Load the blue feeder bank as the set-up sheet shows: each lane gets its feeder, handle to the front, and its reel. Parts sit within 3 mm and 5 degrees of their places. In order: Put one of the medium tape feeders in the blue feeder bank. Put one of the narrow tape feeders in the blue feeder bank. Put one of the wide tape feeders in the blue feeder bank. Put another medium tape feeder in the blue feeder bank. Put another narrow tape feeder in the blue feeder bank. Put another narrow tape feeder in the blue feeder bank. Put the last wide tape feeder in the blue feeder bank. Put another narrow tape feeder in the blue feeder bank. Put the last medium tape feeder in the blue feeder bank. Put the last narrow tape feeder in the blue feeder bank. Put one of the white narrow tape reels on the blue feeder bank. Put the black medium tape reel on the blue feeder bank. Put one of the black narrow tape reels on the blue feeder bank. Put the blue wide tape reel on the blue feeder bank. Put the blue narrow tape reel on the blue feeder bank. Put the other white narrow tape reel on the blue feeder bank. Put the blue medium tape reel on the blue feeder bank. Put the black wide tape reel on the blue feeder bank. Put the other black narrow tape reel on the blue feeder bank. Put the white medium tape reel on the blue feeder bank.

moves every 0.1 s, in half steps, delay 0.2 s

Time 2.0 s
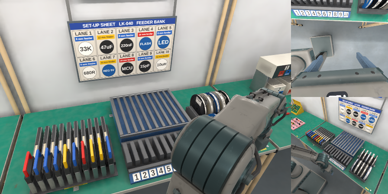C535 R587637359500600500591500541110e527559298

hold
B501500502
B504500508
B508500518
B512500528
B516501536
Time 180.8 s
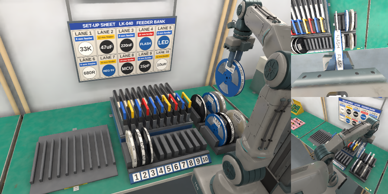C535 R595598449500600500596500529021e595557362

R402536470
R405542469
R407548468
R411552466501500502500
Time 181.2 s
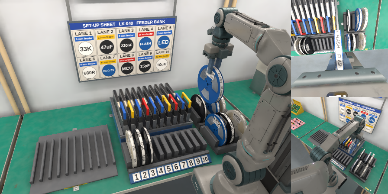C535 R573605443500600500596500529021e594557358

R413556466
R417560464
R419562464
R422566462
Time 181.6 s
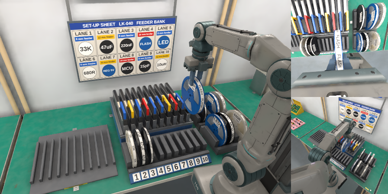C535 R554617437500600501596500529021e594557358

R424568462
R427570463
R427570463
R427570463
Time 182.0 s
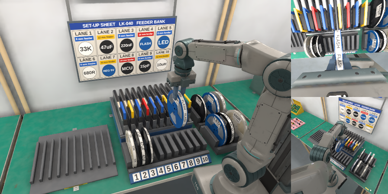C535 R537632429500600501596500529021e591557362

R429566464
R442554470498500501500
R458542477
R478522487
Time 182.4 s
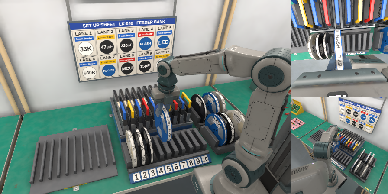C535 R522647421500600501596500529021e584557369

hold
hold
R501498502
hold
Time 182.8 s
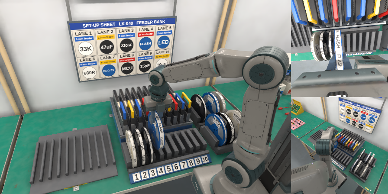C535 R518651419500600500596500529021e582558370

hold
hold
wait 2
R499516503
R498536505
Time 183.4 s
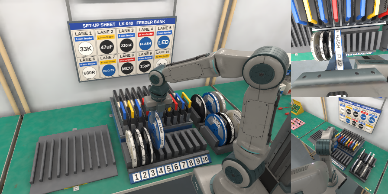C535 R518651419500600500596500529021e582558370

R499550503
R500554500
R500564500
R500570500e478510538
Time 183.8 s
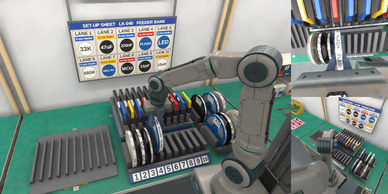C535 R517659420500600500596500529021e580558373

R500562500
R502542499
R501522497
hold
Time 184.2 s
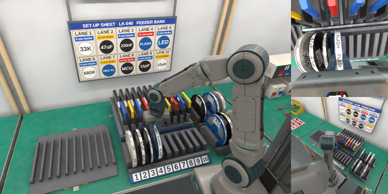C535 R517674420500600500596500529021e575561381

hold
R500502500500500500510
R500500500
R500498500
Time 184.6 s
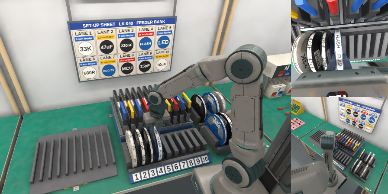C535 R517674420500600501596500529029e574561381

hold
hold
hold
hold
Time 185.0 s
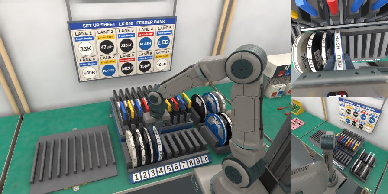C535 R517674420500600501596500529031e574561381

hold
hold
R500464500
R502426499
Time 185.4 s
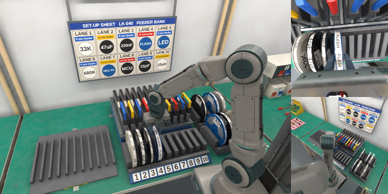C535 R517674420500600501596500529031e574561381

R507402502
R516400509500500500493
R542418527
R570446540
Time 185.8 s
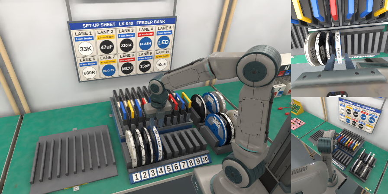C535 R519655421500600501596500529024e582558372

R590474548
R598494552
R601504548
R601508544499500498500
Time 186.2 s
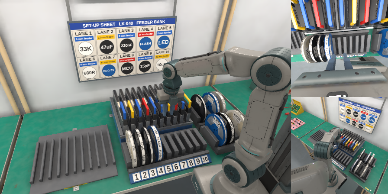C535 R536648430499600501596501529024e588557366

R604512539
R604516534
R605518530
R606518527
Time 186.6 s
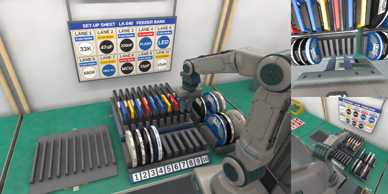C535 R556650437499600500596501529024e590557365

R606520523
R607522518
R605524515
R601526514
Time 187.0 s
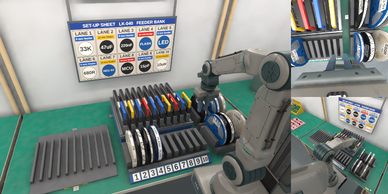C535 R581655443499600500596501529024e593557365

R584522510
R564516506
R535510502
R511504502
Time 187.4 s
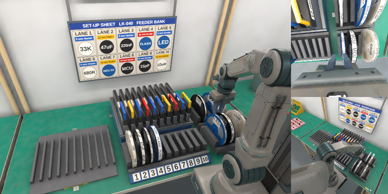C535 R598659445499600500596501529024e594557368

hold
hold
hold
hold
hold
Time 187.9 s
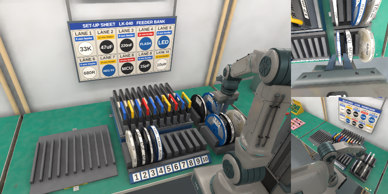C535 R601660445500600500596500529024e594557370

R499524498
R499548498499502498500
R499560498
R499556498
R501540497
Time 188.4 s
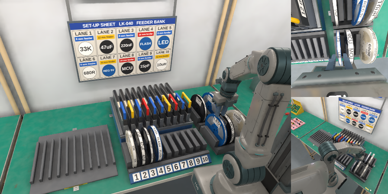C535 R601667445500600500596500529024e593558375

R500522500
R500508500
R500502500
R500500500500500500476
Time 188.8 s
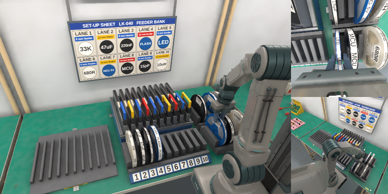C535 R601674445500600500596500529024e592558379

hold
hold
hold
hold
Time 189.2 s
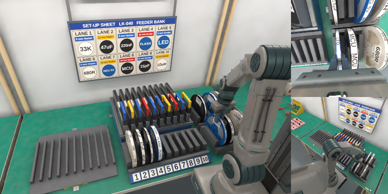C535 R601674445500600500596500529012e592558379

hold
R500464500
R500426500
R500402500
R500394500
R499390503
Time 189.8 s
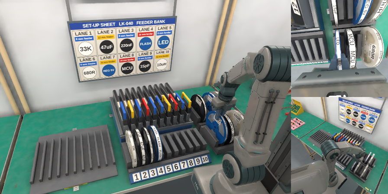C535 R601667445500600500596500529012e593557374

R500392500e501500457
R501392502
R501392502
R498392501
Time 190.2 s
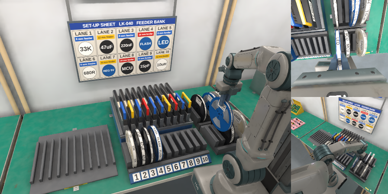C535 R601641445500600500596500529012e595557360

R496394499
R485394501
R471400502
R447416500
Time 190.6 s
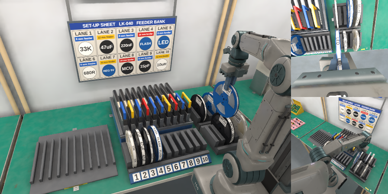C535 R600618445500600500596500529012e595557357

R423434498
R405462496
R395488493
R395516487
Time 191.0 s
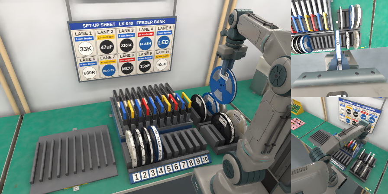C535 R587601445501600500596499529012e594557359

R402536483501500502500
R410552475
R415560471
R421568469
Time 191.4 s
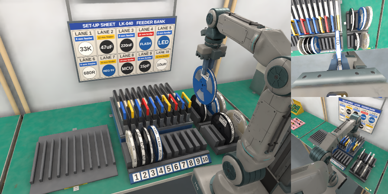C535 R568604442501600500596499528012e594557359

R427572469
R433576467
R436578466
R438580465
